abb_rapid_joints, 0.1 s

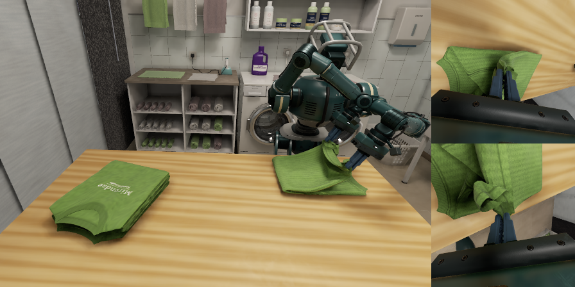R joints 143 -9 -124 99 -42 82 71, 342 -19 130, 3 -47 -88, 7 -88 47, 4. L joints 87 17 -68 70 94 -86 -123, 556 -3 129, 4 -46 -89, 6 -89 46, 6. Torso joints 258. Base. Camera 1380 -431 621, -88 -8 -46, -10 99 2
T_ROB_R: MoveAbsJ [142.5,-9.1,-123.6,99.0,-42.2,82.3,71.2], vmax, fine, tool0;
T_ROB_R: g_MoveTo 4.0;
T_ROB_L: MoveAbsJ [86.5,16.7,-67.9,69.7,94.4,-85.7,-123.4], vmax, fine, tool0;
T_ROB_L: g_MoveTo 5.8;
Set_torso [257.8];
Set_base [0.0,0.0,0.0];

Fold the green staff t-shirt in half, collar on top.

T_ROB_R: MoveAbsJ [139.0,-11.9,-122.6,96.6,-44.6,85.3,74.0], vmax, fine, tool0;
T_ROB_R: g_MoveTo 1.3;
T_ROB_L: MoveAbsJ [83.6,19.2,-66.8,71.7,95.0,-83.3,-125.3], vmax, fine, tool0;
T_ROB_L: g_MoveTo 7.5;
Set_torso [256.7];
Set_base [-0.1,0.1,0.0];
